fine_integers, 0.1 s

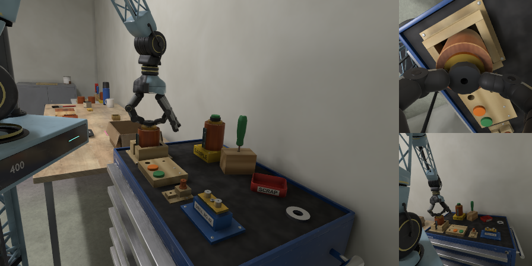R 340 358 127, 0 0 -100, 100 6 0, 34, tips 0 -31 158, 30 103 173, 0 26 159, -30 100 175. Camera 556 -480 339, -3 96 -27, 100 5 7
33982,35756,12659,-21563,-22805,-44,3372,0,-3095,15764,3034,10290,17346,0,2607,15938,-3035,9983,17460

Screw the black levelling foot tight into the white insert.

33956,35705,12647,-25554,-18296,74,1888,0,-2419,15469,3034,10805,16989,0,1436,15470,-3034,9951,17477
